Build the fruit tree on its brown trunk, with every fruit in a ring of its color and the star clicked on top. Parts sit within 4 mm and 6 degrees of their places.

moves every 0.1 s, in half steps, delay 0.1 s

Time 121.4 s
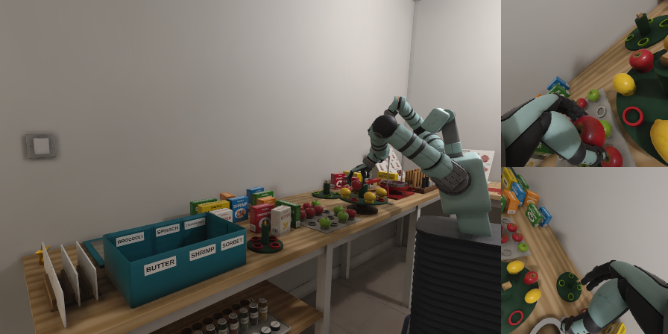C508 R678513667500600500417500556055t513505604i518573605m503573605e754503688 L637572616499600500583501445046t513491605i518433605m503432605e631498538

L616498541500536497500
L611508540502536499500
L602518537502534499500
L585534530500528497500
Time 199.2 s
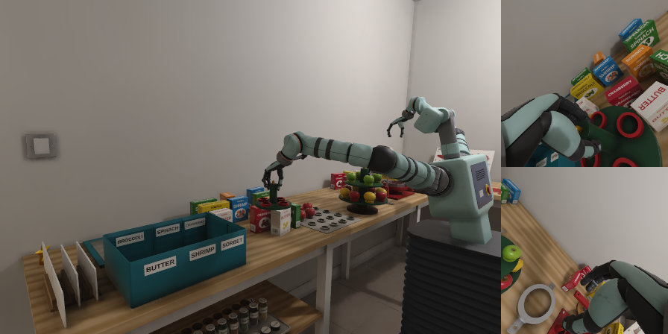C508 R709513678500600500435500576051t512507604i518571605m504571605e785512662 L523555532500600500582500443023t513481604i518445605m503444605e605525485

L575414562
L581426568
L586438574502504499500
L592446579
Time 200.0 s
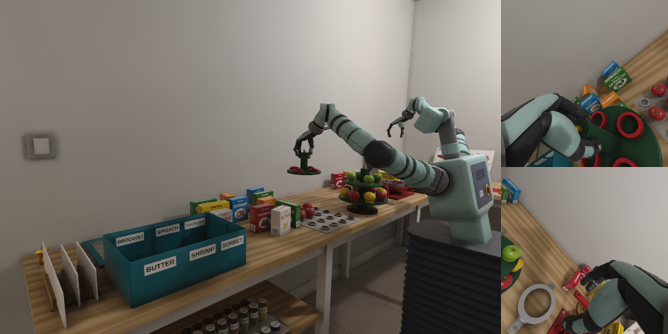C508 R709513678500600500435500576051t512507604i518571605m504571605e785512662 L559529563500600500581500441023t513481604i518445605m503444605e605520488

L601482583500504500500
L601488583
L598492583500504497500
L598494583500504497500
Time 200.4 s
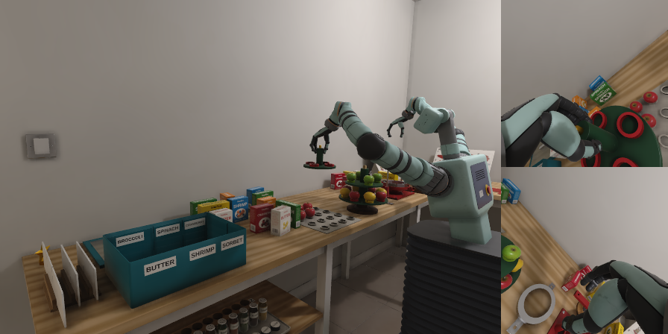C508 R709513679500600500435500576051t512507604i518571605m504571605e785513662 L580527582499600500579500439023t513481604i518445605m503444605e602515498

L598496583
L596498581502502499500e503460578
L598498580502504499500e511458582
L598498580
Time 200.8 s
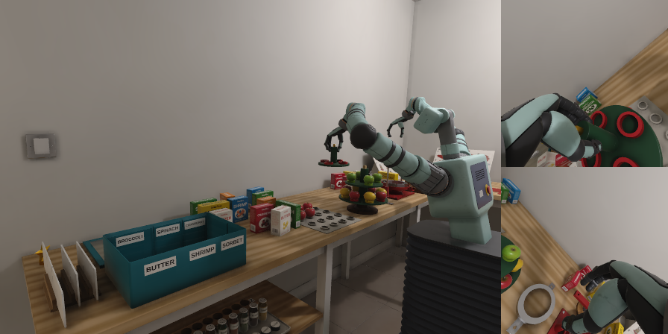C508 R709513679500600500435500576051t512507604i518571605m504571605e785512662 L601527601500600500578500438023t513481604i518445605m503444605e601507514

L595500579
L595498579502504499500
L596500581
L595500579
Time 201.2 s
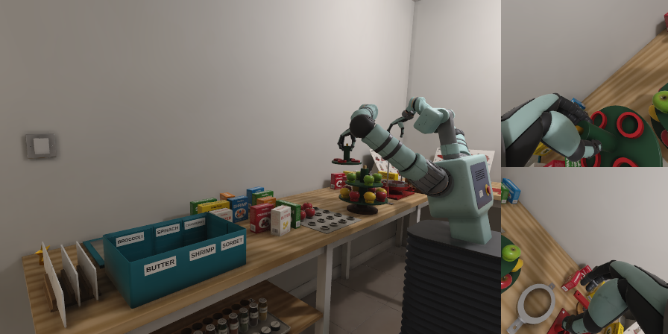C508 R709513679500600500435500576051t512507604i518571605m504571605e785513662 L622527619500600499577500436023t513481604i518445605m503444605e607498534

L594500578502502499500
L593502576502504499500
L585504570t501488498i499506498m501506498
L573506562
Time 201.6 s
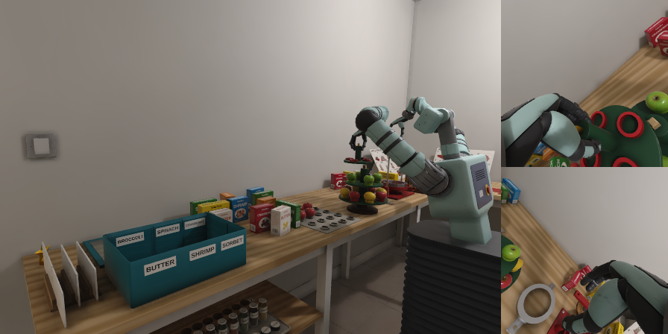C508 R709513679500600500435500576051t512507604i518571605m504571605e785513662 L643528637500600499576499435023t513481604i518445605m503444605e619492555

L558508548
L542508535
L525510521
L512512508
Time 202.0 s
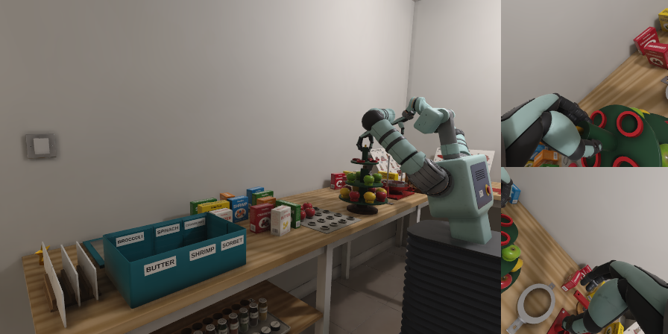C508 R709513679500600500435500576051t512507604i518571605m504571605e784512662 L655531647500600499576499435023t513481605i518445605m504444605e631492568

L504506502
hold
hold
hold
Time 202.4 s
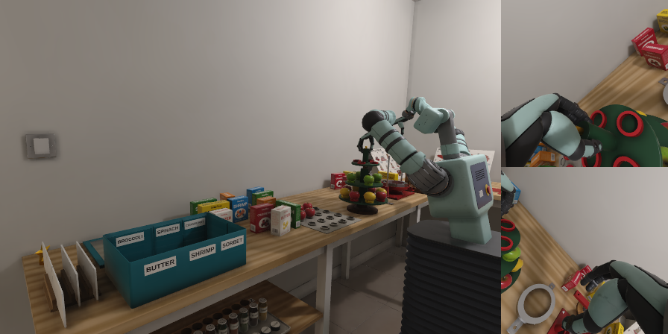C508 R709513679500600500435500576051t512507604i518571605m504571605e784512662 L656533648501600500576499435023t513481605i518445605m504444605e632493570

hold
hold
L498498494
L496498493
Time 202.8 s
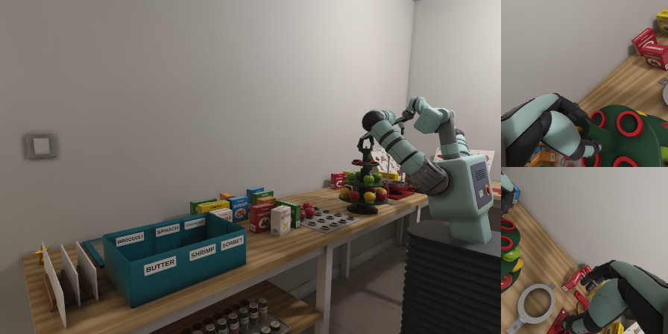C508 R709513679500600500435500576051t512507604i518571605m504571605e785513662 L656533648501600500576499434023t513481605i518445605m504444605e632493570

hold
hold
hold
L500498497498502501500
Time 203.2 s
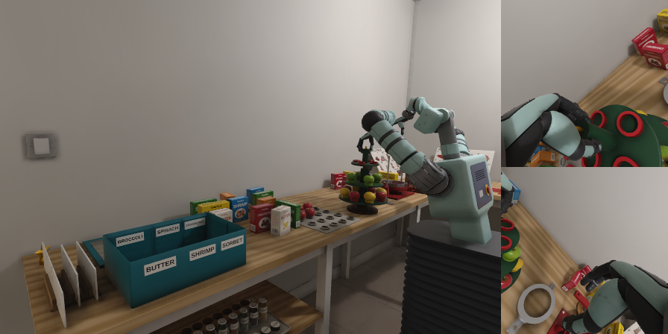C508 R709513679500600500435500576051t512507604i518571605m504571605e785512662 L655533648501600500576499435023t513481605i518445605m504444605e631493569

L502500496497504503500
L502502496497504503500
L500504497
L499506496498502501500
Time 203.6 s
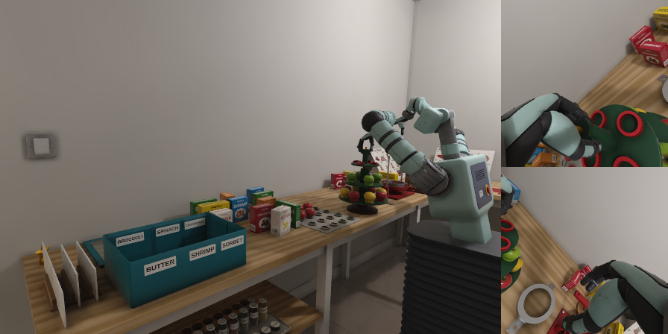C508 R709513679500600500435500576051t512507604i518571605m504571605e785513662 L655534648499600498574499433023t513481605i518445605m504444605e631493570

L499508496
L500508497
L502508496
L501506494
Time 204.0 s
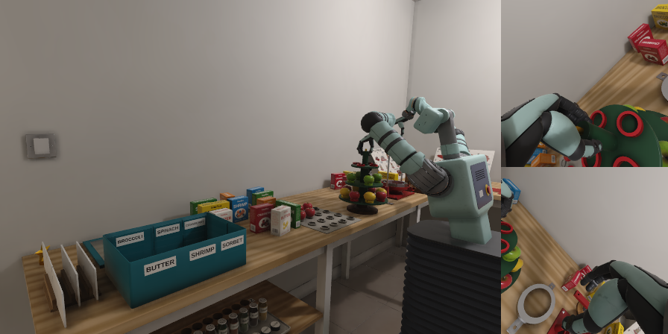C508 R709513679500600500435500576051t512507604i518571605m504571605e785513662 L655536648499600497574499432023t513481605i518445605m504444605e631494570

L499506496
L500508497
L500506497
hold
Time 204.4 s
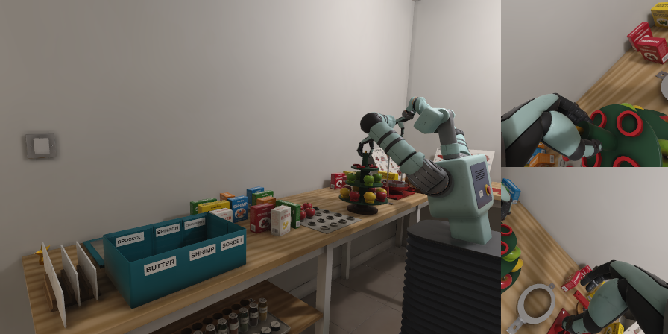C508 R709513679500600500435500576051t512507604i518571605m504571605e785512662 L655539648498600497574499432023t513481605i518445605m504444605e630495571

hold
L500496497
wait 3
L499498496t501492498i499504499m500504498
Lt500498500i500501500m500501500
Lt500501500i500499500m500499500
Lt500501500i500499500m500498500
Lt500502500i500498500m500498500
Lt500502500i500497500m500497500
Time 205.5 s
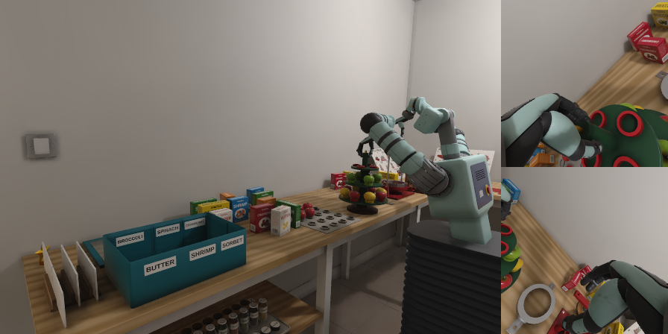C508 R709513679500600500435500576051t512507604i518571605m504571605e785513662 L655539648499600497574499432027t513483605i518443605m504443605e630495571

Lt500506500i500492500m500493500
Lt500506500i500491500m500491500
hold
hold
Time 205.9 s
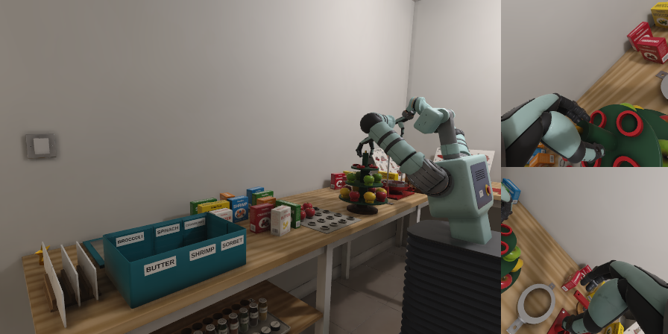C508 R709513679500600500435500576051t512507604i518571605m504571605e785513662 L655539648499600497574499432040t513488605i518435605m504435605e630495571

hold
hold
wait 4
L500480497t500503500i500496500m500497500
L496460495t500508500i500491500m500491500
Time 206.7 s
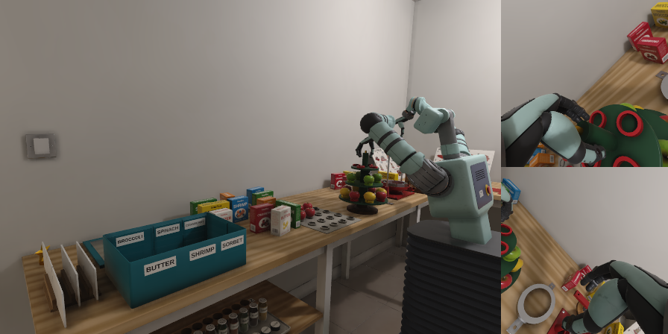C508 R709513679500600500435500576051t512507604i518571605m504571605e785513662 L655538648498600497574499432043t513489605i518433605m504433605e630495571

L484450493t500509500i500490500m500490500
L465448490m500493500
L437462487502502499500
L411482484
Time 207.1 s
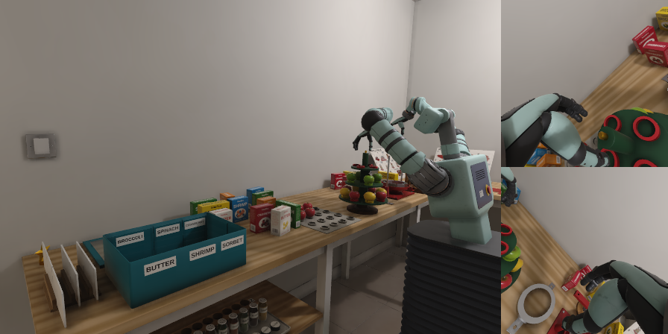C508 R710513679500600500435500576051t512507604i518571605m504571605e785512662 L650528647499600497573499432061t513497605i518423605m504423606e630493568

L394506482500502500500
L387524480501504502500
L390540480503504500500
L394550479502504499500
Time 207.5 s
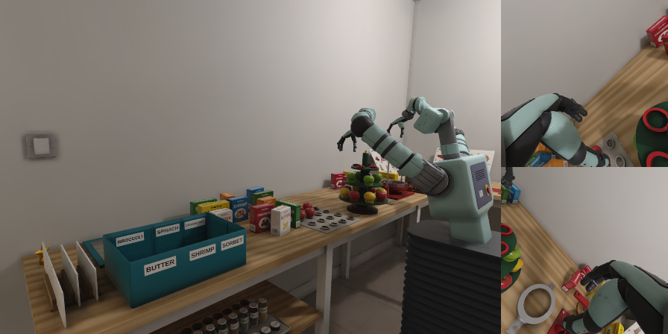C508 R709513679500600500435500576051t512507604i518571605m504571605e785513662 L626531643499600498572499430063t513498605i518423605m504423605e616499560

L397558479500504500500
L401564481
L405572483501502502500
L411578484503504500500
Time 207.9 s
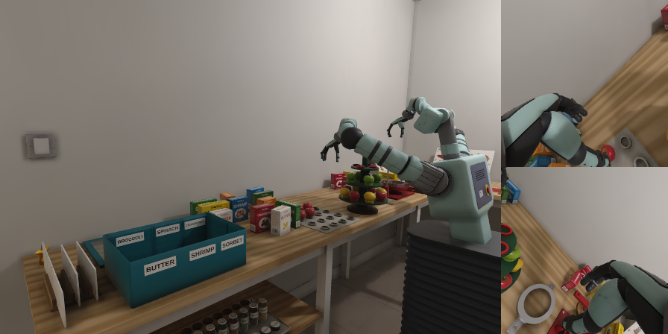C508 R709513679500600500435500576051t512507604i518571605m504571605e785513662 L604545640499600498570499428063t513498605i518423605m504423605e604510552

L419584484502504499500
L425592485500504500500
L434598487501504502500
L447598490
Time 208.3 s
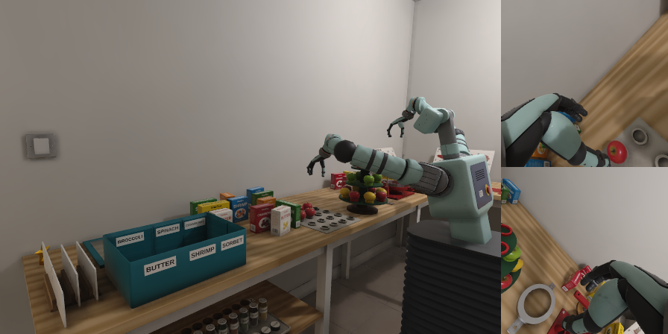C508 R709513679500600500435500576051t512507604i518571605m504571605e785513662 L586566637500600499567499426063t513498605i518423605m504423605e596523546

L461592491502502499500
L474584493502502499500
L483570496
L492556496501502502500
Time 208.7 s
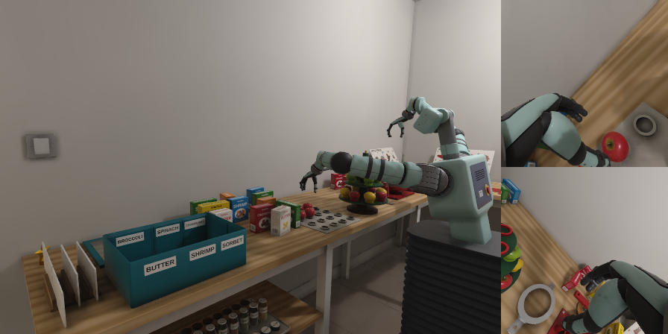C508 R709513679500600500435500576051t512507604i518571605m504571605e785513662 L578586636500600500566500425063t513498605i518423605m504423605e592535543

L497538497
L502522499
L503510497
hold
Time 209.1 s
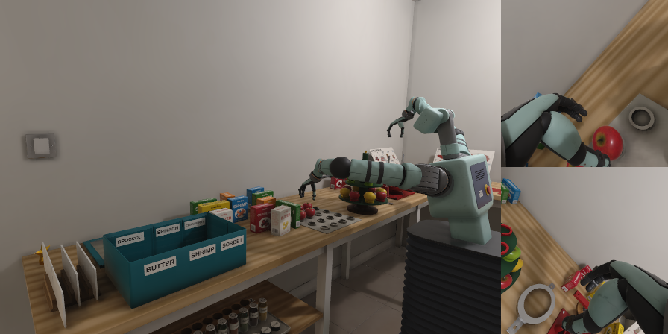C508 R709513679500600500435500576051t512507604i518571605m504571605e785513662 L577594636500600500566500424063t513498605i518423605m504423605e592540543

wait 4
L502496499
hold
L502496499
hold
hold
L502514499
L502532499
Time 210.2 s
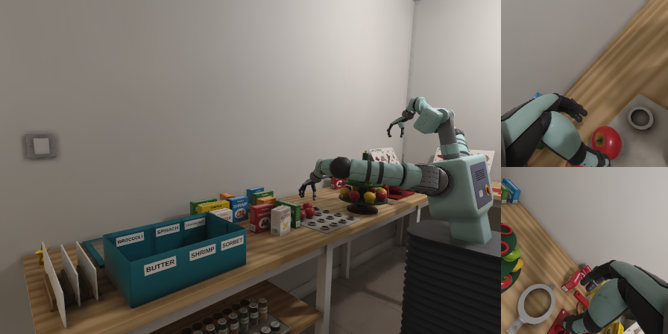C508 R709513679500600500435500576051t512507604i518571605m504571605e785513662 L577594636500600500566500425063t513498605i518423605m504423605e592540543

L500544497
L500546497t500499500i500503500m500503500
L502536499t500497500i500505500m500505500
L502522499
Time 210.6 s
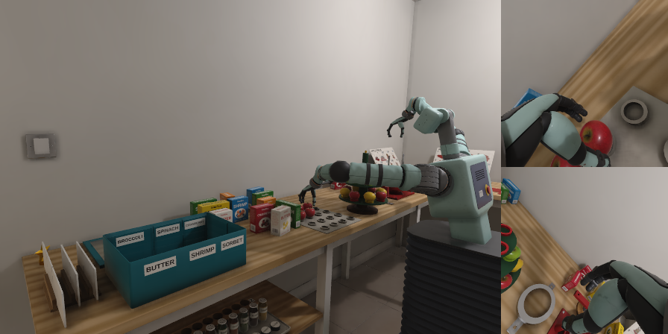C508 R709513679500600500435500576051t512507604i518571605m504571605e785513662 L577604636500600500566500425062t513498605i518423605m504423606e592545544

Lt500497500i500505500m500505500
Lt500497500i500505500m500505500
L500496497t500497500i500505500m500505500
Lt500497500i500505500m500505500
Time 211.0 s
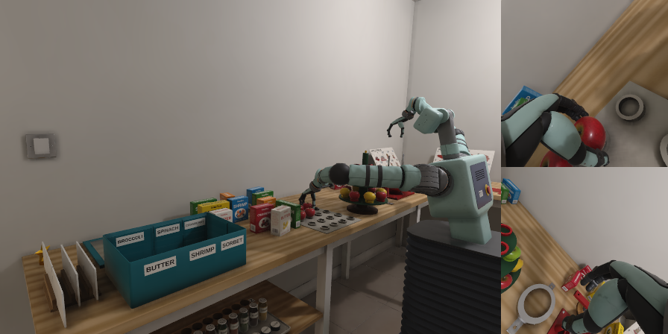C508 R709513679500600500435500576051t512507604i518571605m504571605e785513662 L577607636500600500566500425053t513495605i518430605m504430606e592547545

Lt500497500i500505500m500505500
Lt500497500i500505500m500500499
Lt499500500i500501500m500501500
Lt500495500i499503500m500502500
L502494499t500490499i499505499m500505499e502494506
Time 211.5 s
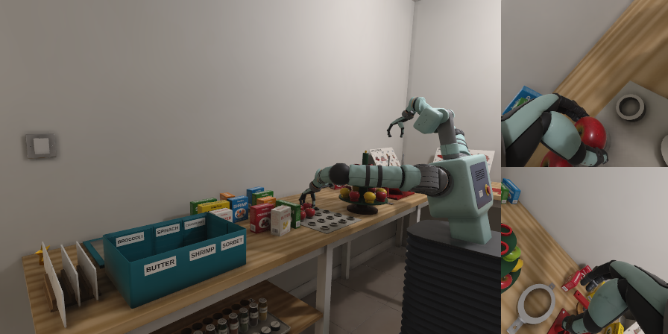C508 R709513679500600500435500576051t512507604i518571605m504571605e785513662 L577607636500600500566500425048t513494605i518434606m504432605e592547544

L502478499t501488499i499507499
L503458497i500507499m500505499
L503428497t500488499i500508499m500506499
L504402499
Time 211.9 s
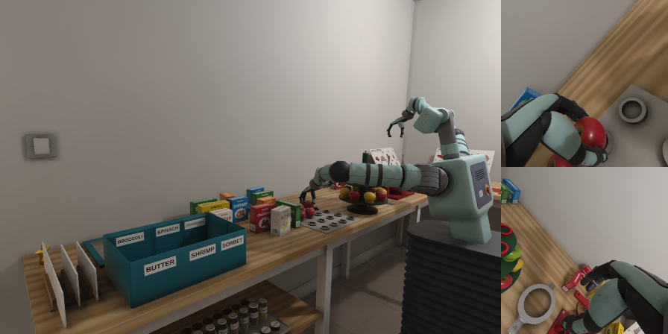C508 R709513679500600500435500576051t512507604i518571605m504571605e785512662 L577603636500600500566500425045t513492605i518435605m503433605e592544544

L510384499
L514376501
L518374503
L524374504e517442517
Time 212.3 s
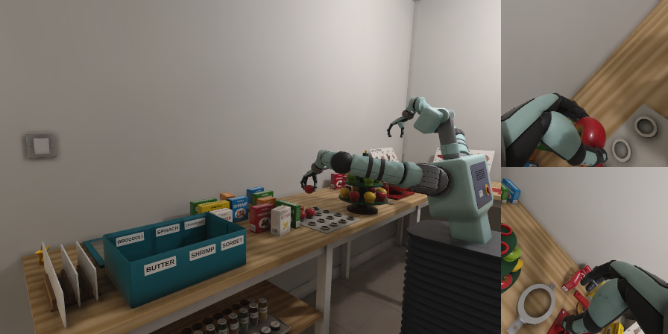C508 R709513679500600500435500576051t512507604i518571605m504571605e785512662 L579579636500600500566501425045t513492605i518436605m503434605e593533543

L534376506e521440522
L542378507e525444521
L552382509
L560390512
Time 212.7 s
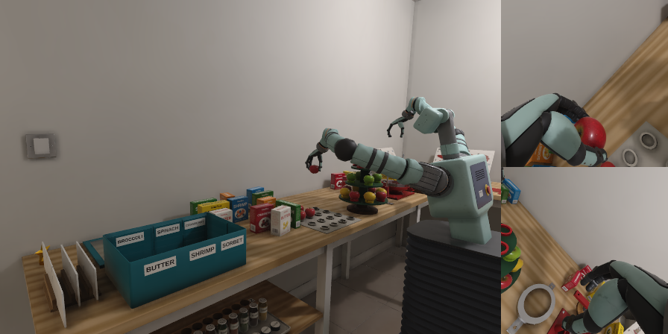C508 R709513679500600500435500576051t512507604i518571605m504571605e785513662 L586552638500600500566500425045t513492605i518436605m503434605e597520546

L573398515
L582406517
L594418518
L603430521
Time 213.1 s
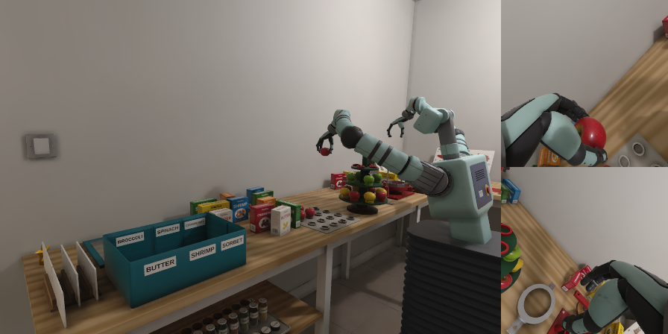C508 R709513679500600500435500576051t512507604i518571605m504571605e785513662 L601530642500600500566500425045t513492605i518436605m503434605e605508553

L610444523
L614458524
L617472525
L620482525
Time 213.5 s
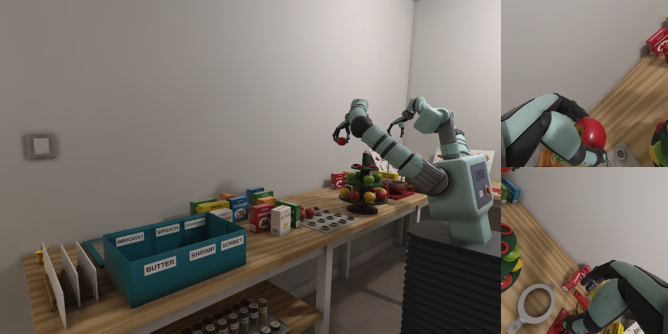C508 R709513679500600500435500576051t512507604i518571605m504571605e785513662 L625518647499600500566500425045t513492605i518436605m503434605e618498562

L619498523
L612514521
L594538518
L575562515
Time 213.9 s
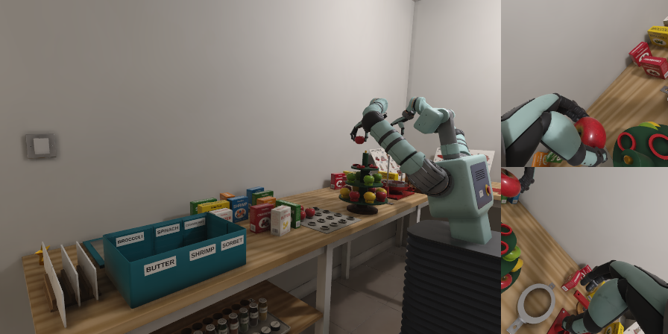C508 R709513679500600500435500576051t512507604i518571605m504571605e785513662 L651518653499600500566500425045t513492605i518436605m503434605e633493571

L552578509
L531582503
L516572500
L506558498
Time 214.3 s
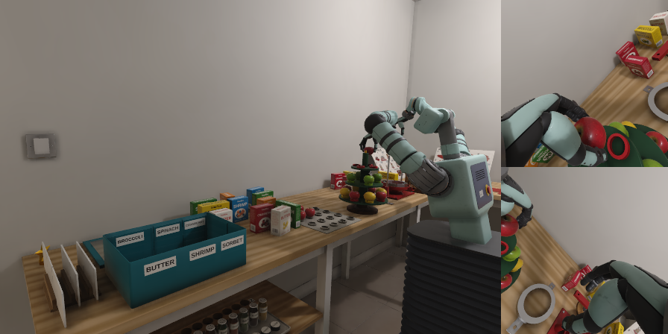C508 R709513679500600500435500576051t512507604i518571605m504571605e784513662 L664534656499600500566500425045t513492605i518436605m503434605e636496576

L502540496
L502524496
L500510497
hold
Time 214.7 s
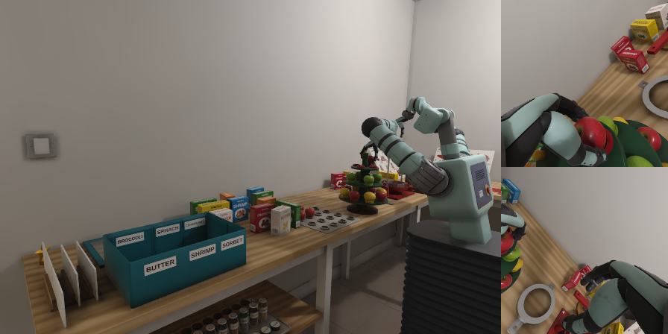C508 R709513679500600500435500576051t512507604i518571605m504571605e784513662 L665545656500600500566500425045t513492605i518436605m503434605e635500578

hold
L499496496
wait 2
L497496497
L497500497t500494500i500504500m500503500
L499504496t500501500i500501500m500501500
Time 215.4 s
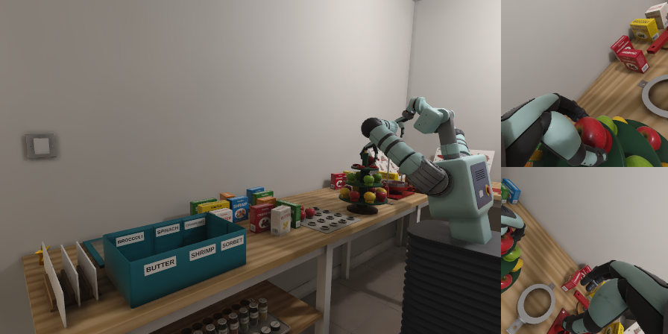C508 R709513679500600500435500576051t512507604i518571605m504571605e784513662 L664545656500600500566500425045t513492605i518436605m503434605e634500578

L499504496i500499500m500499500
L500500497t500501500i500498500m500498500
Lt500501500i500497500m500497500
Lt500502500i500497500m500497500
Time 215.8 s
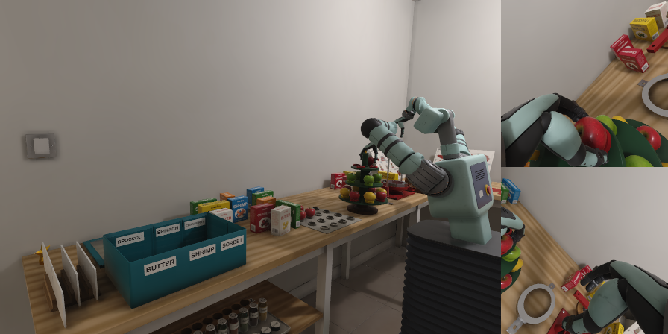C508 R709513679500600500435500576051t512507604i518571605m504571605e784513662 L664546656500600500566500424048t513494605i518434606m503432606e634500578

Lt500504500i500492500m500494500
Lt500502500
Lt499500500i500495500
L499496496
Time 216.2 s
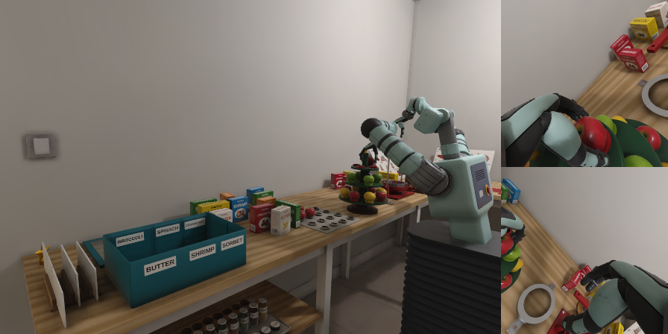C508 R709513679500600500435500576051t512507604i518571605m504571605e784513662 L664546656500600500566500425057t513497605i518427606m503427606e634500578

Lt500499500
L499498496t500499500
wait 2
L499478496t500503500i500497500m500497500
L498454494
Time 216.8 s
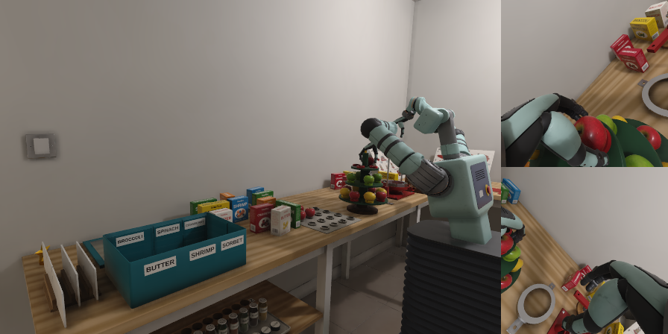C508 R709513679500600500435500576051t512507604i518571605m504571605e784513662 L664547656500600500566500425057t513496605i518426606m503426606e634500578

L489430491500502500500
L477414485500506500500t500501500
L456416472500512500500
L433432460500516500500
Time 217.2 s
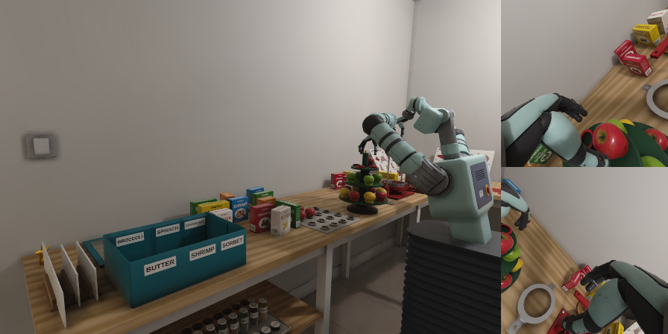C508 R709513679500600500435500576051t512507604i518571605m504571605e784513662 L662533655500600500564500423063t513499605i518423606m503423606e634496575

L408454449500520500500
L394474442500522500500
L389492439500524500500
L389502439500524500500
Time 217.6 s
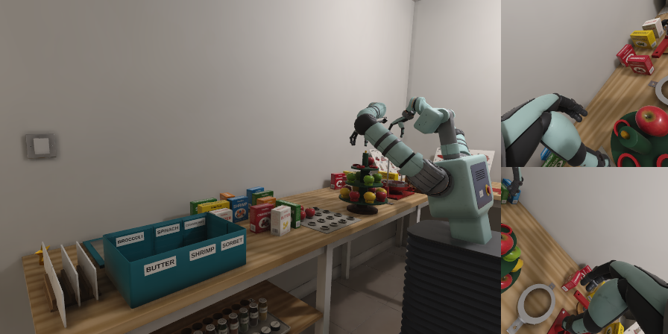C508 R709513679500600500435500576051t512507604i518571605m504571605e784513662 L643523645500600500552500415063t512499605i518423606m503423606e619497561

L390510441500524500500
L392518439498524501500
L392530439498526501500
L394540442497526500500
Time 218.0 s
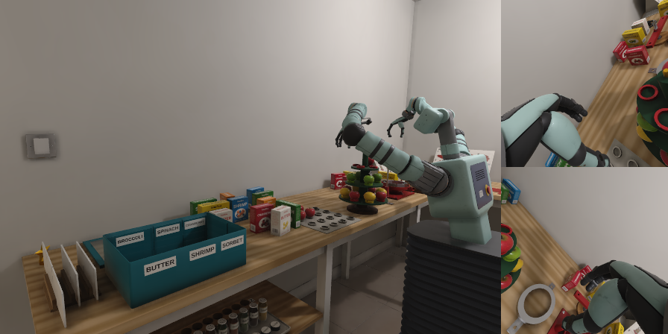C508 R709513679500600500435500576051t512507604i518571605m504571605e785513662 L618525632500600501535501406063t512499605i518423606m503423606e602508544

L400552446499524498500
L407562448500524500500
L416576453498526501500
L424588459498526501500
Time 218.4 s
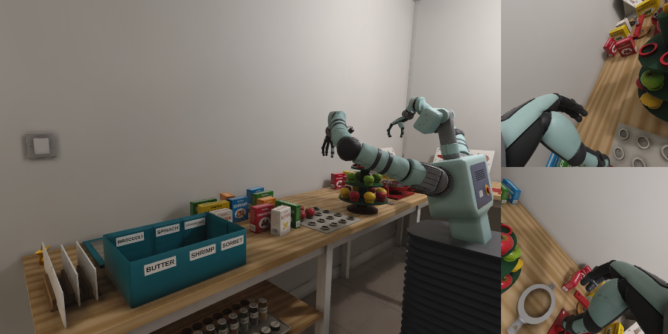C508 R709513679500600500435500576051t512507604i518571605m504571605e785513662 L596537620500600501516500401063t512499605i518423606m503423606e594521529

L436598465500524500500
L447606471500524500500
L459612477498524501500
L469614482500524503500
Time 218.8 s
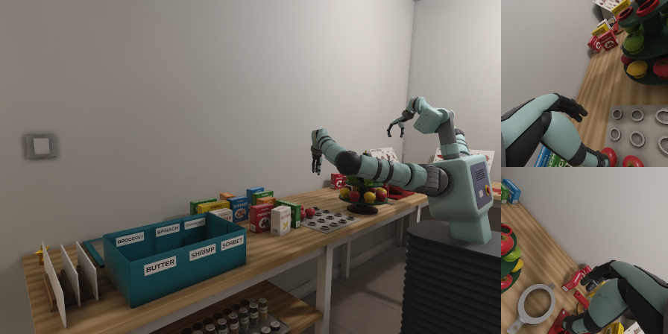C508 R709513679500600500435500576051t512507604i518571605m504571605e785513662 L581559613501600500497500400063t512499605i518423606m503423606e591534520

L481608487501520502500e495546497
L488596492500514500500e497540500
L495578494500508500500e498536501
L500560497500504500500
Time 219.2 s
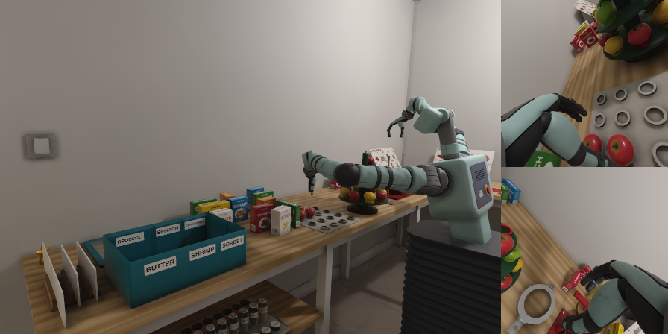C508 R709513679500600500435500576051t512507604i518571605m504571605e785513662 L576583610500600500483500402063t512499605i518423606m503423606e590544517

L502540499
L502526499
L502512499
L502500499
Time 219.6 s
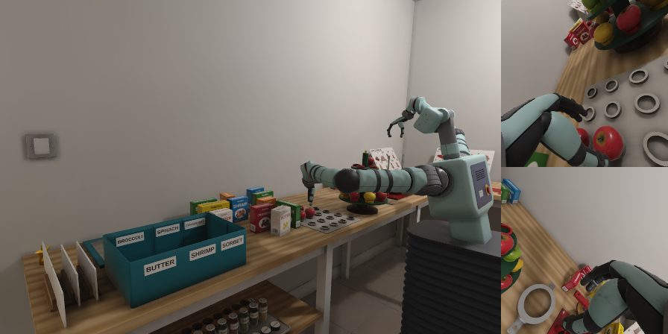C508 R709513679500600500435500576051t512507604i518571605m504571605e785512662 L575594610500600500481500402063t512499605i518423606m503423606e590549517

hold
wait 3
L503496500
hold
L503496500
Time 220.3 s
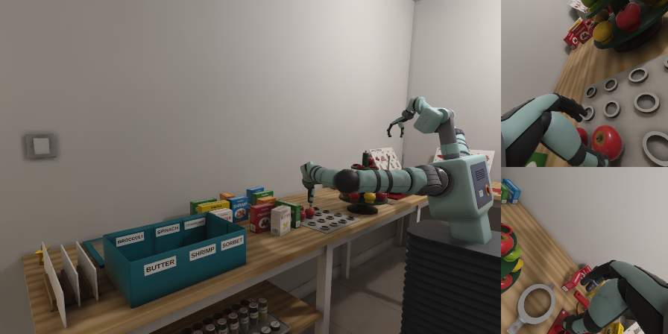C508 R709513679500600500435500576051t512507604i518571605m504571605e785512662 L575594610500600500481500402063t512499605i518423606m503423606e590549517

hold
hold
L502514499
L502530499
L500542497
